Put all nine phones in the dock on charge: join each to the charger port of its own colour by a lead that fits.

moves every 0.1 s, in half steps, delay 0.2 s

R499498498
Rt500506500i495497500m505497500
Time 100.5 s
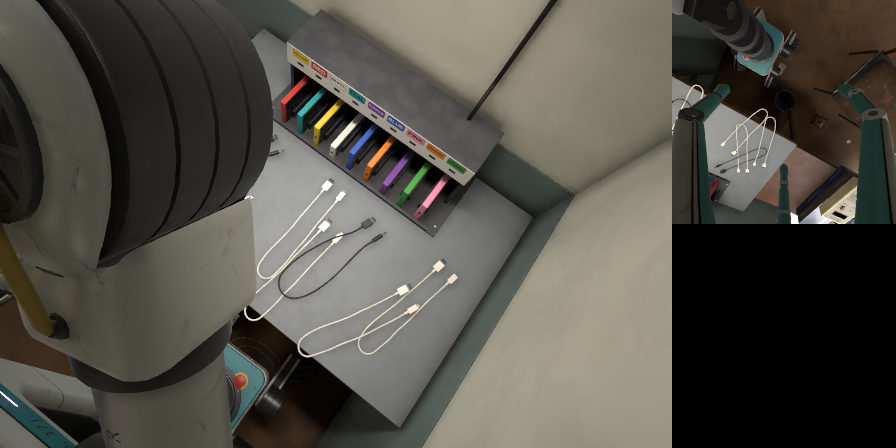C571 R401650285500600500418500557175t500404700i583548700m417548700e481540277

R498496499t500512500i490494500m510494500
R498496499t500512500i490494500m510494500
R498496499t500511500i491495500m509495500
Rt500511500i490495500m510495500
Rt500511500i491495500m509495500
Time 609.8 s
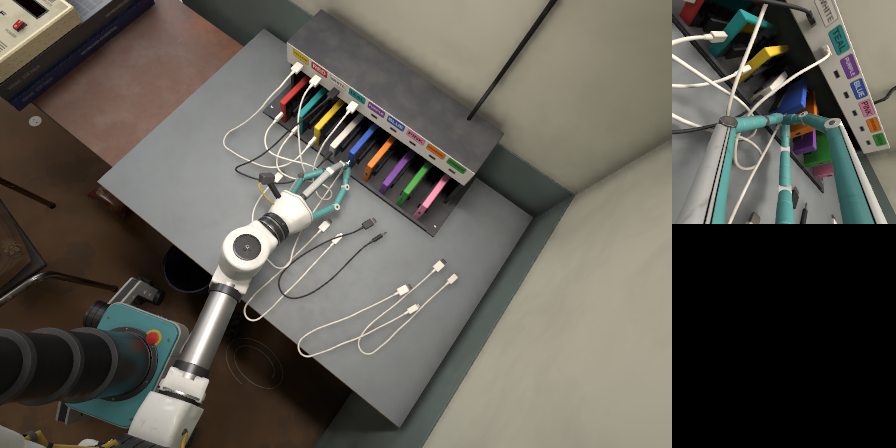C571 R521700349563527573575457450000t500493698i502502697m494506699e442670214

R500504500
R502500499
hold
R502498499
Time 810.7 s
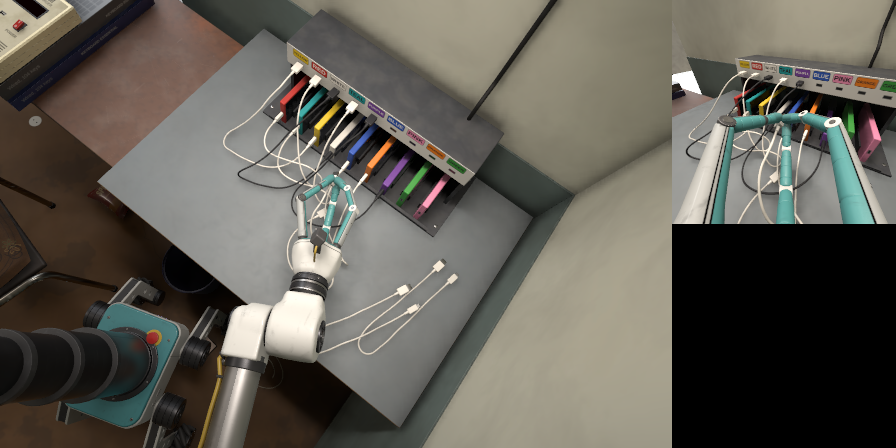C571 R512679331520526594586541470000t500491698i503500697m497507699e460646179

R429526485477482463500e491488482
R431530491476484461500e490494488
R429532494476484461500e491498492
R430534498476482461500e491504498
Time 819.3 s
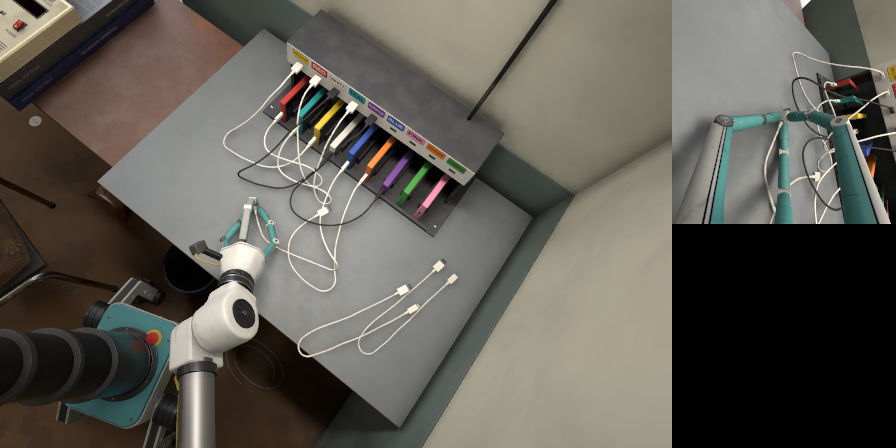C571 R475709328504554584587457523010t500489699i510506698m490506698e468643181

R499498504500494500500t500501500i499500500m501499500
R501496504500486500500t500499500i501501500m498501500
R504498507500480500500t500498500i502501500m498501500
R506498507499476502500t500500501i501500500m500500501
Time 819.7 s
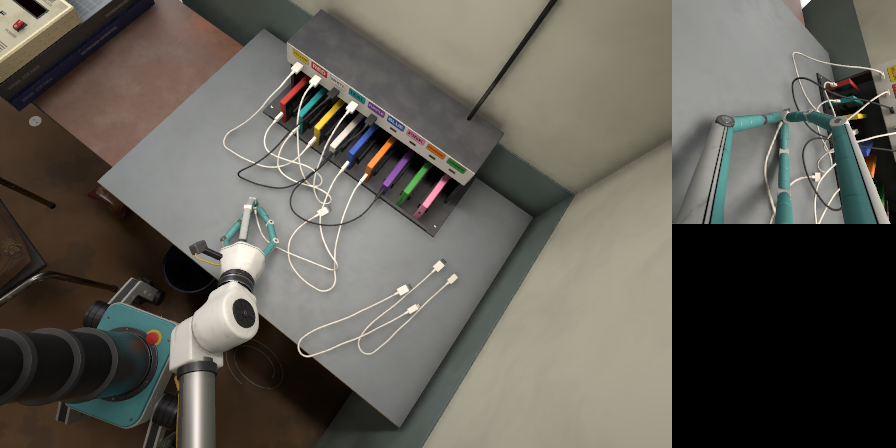C571 R475709329503554584587457525009t500489699i509506698m491506698e471642182

R506498507499478502500t500504499i496497499m505497499
R506498505499484502500t500505499i494496499m507496498
R503498503500490500500t500503498i496497499m504497498
Rt500504499i495498499m505497498
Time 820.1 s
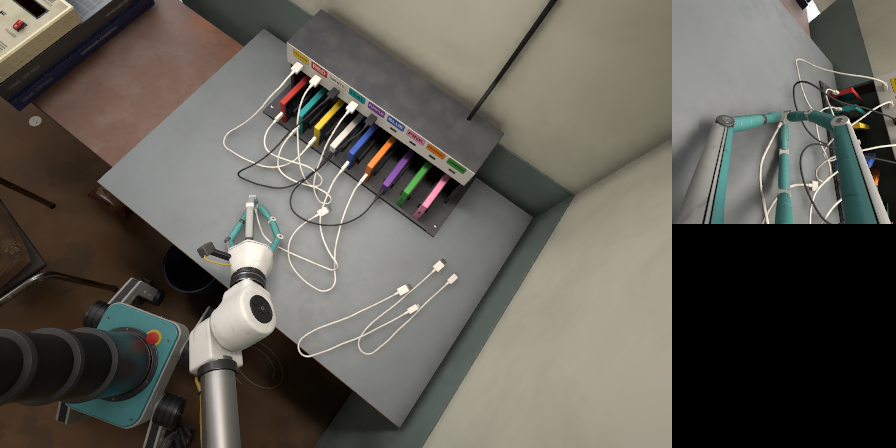C571 R475709329493554584584458535008t500489699i509505698m491506699e482635185

R498498501t500505499i494497498m506496498
Rt500505499i493497498
R498494501t500505498
R498490501m506495497
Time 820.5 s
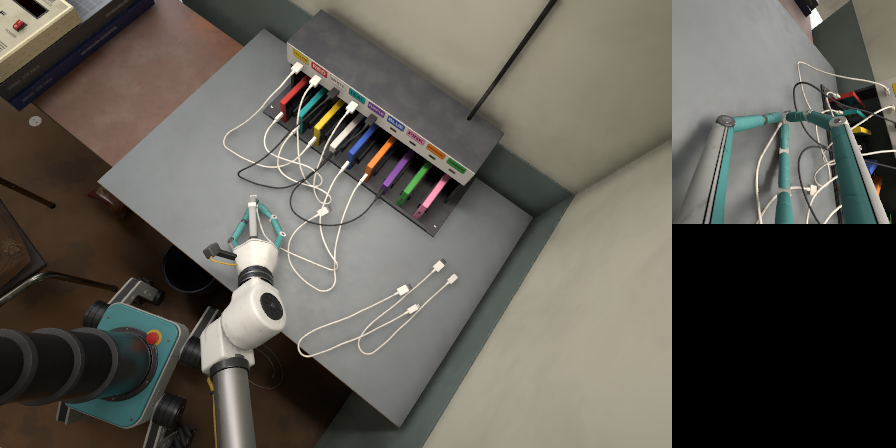C571 R476709330490554584583458537007t500490699i508505698m492505698e484634186

R498484501
R498478501m507495497
R498476501
R496474501
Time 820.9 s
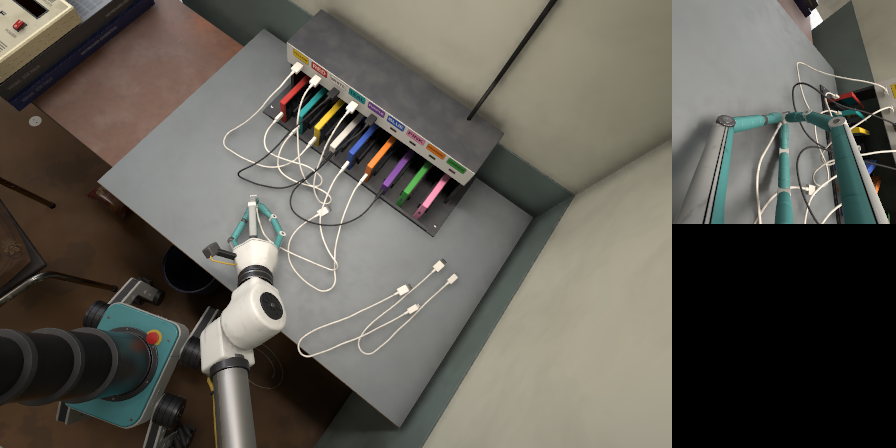C571 R476707330490554583582458537006t500490698i507504698m491505698e485633186

R496478499
R498482501
hold
hold
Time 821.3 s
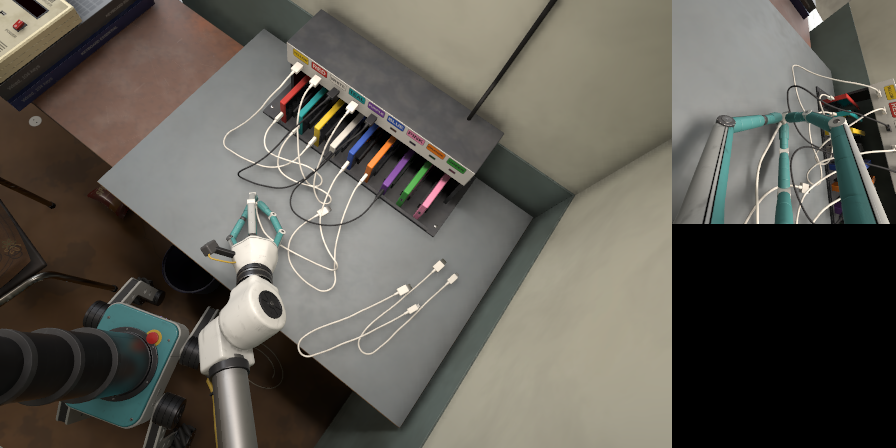C571 R476704330490554583582458537006t500490698i507504698m491505698e486631185

hold
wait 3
Ri494496498m506495498
hold
hold
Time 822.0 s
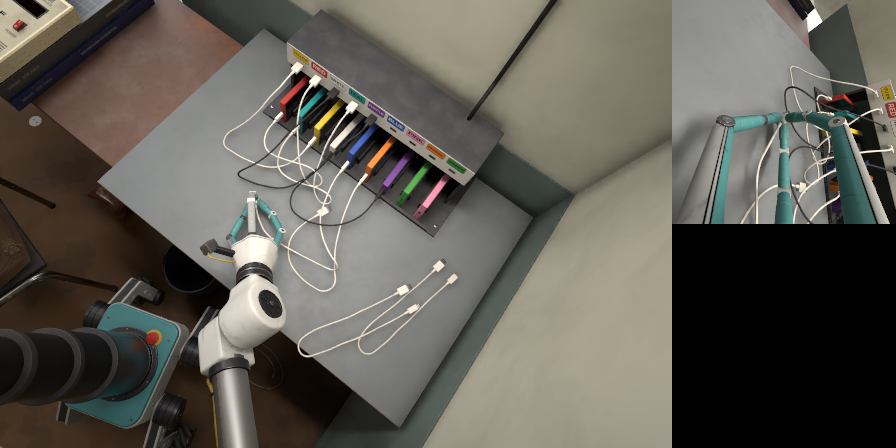C571 R476703330490554583582458537006t500490698i507504698m491505698e487630185

hold
hold
hold
hold
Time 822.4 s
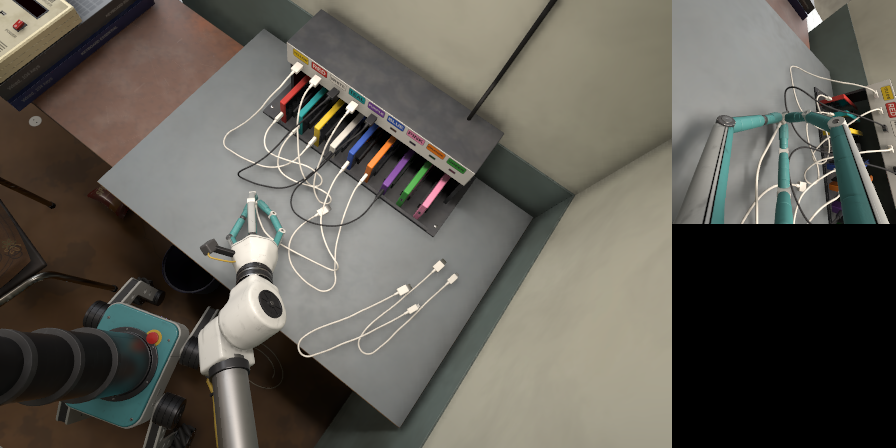C571 R476703330490554583582458537006t500490698i507504698m491505699e487630185

hold
R498496501501500502500
R506490498502504508500
R516484497504508513500
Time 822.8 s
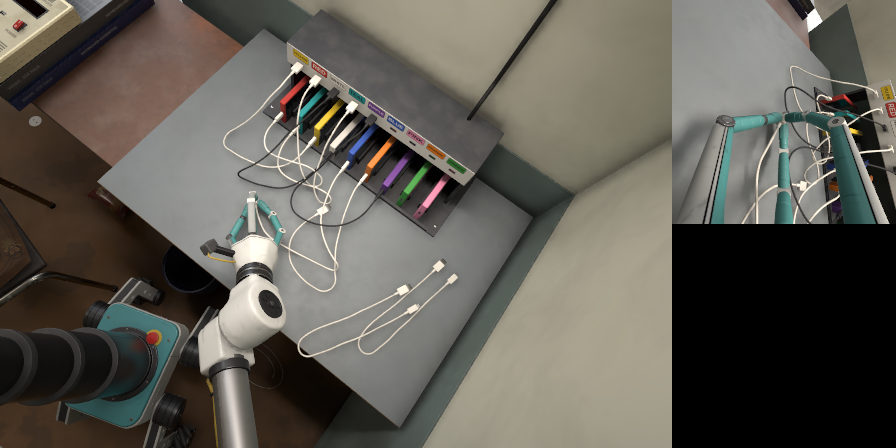C571 R476703330490554584583458537006t500490698i507504698m491505699e487630185

R524480497507510517500
R530478497508512519500
R541470498512516526500
R549464498513522531500
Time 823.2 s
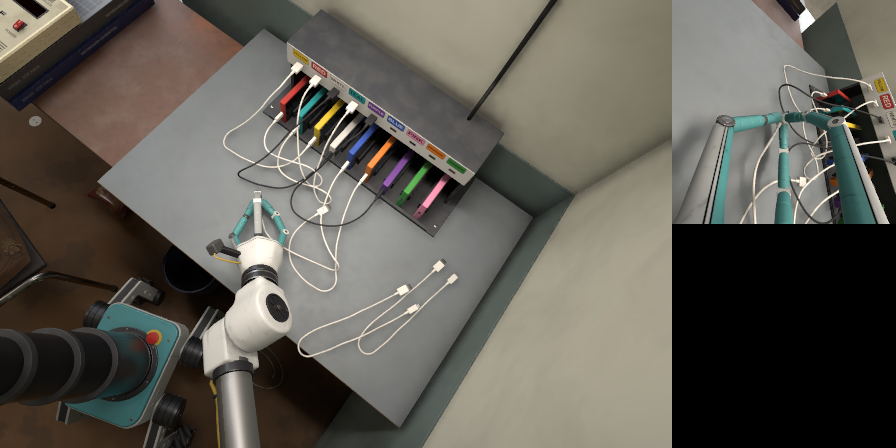C571 R478701329490551585587463533006t500490698i507504698m491505699e486630184

R556460500515526537500
R561458501516526539500
R562458505516526539500
R562458507516526541500
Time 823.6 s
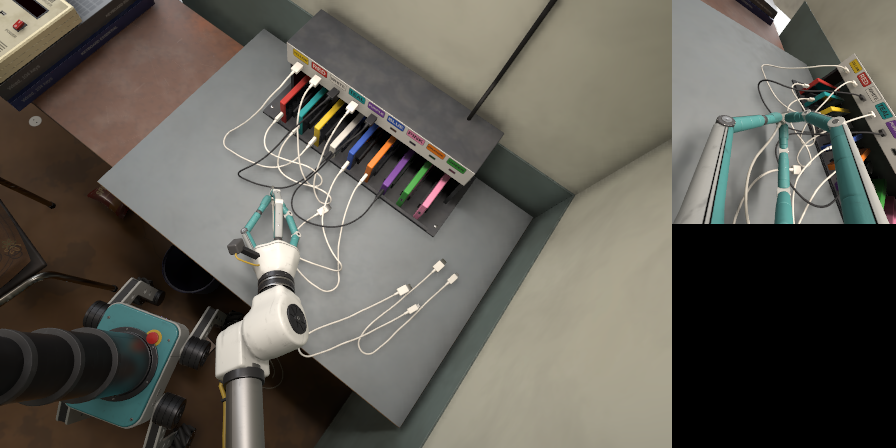C571 R487695329491543590595477520006t500490698i507504698m491504699e483630181

R564460511516528541500
R562462511518528541500
R561464515518528539500i494496497m508495497
R561466515518528539500t499504499i494497497
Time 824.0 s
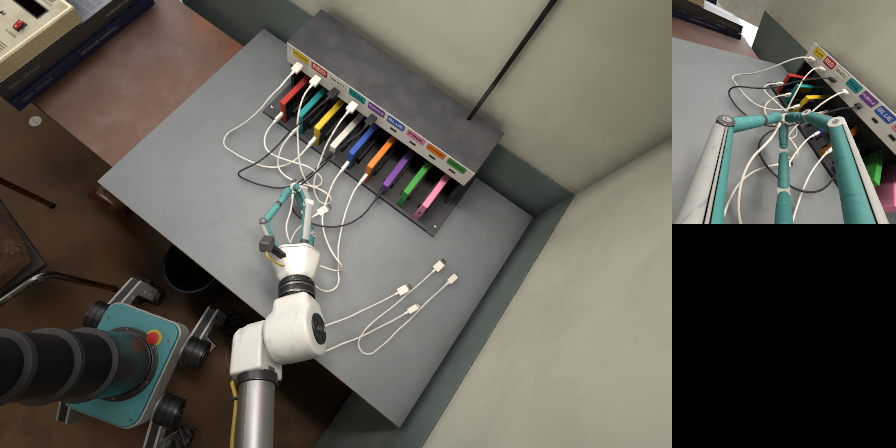C571 R499687331497532595600500503006t500490698i507504698m491504699e480631180

R562466519516526539500
R560470520516526541500i495497497m507495497
R557470525516526541500
R555474525516528541500
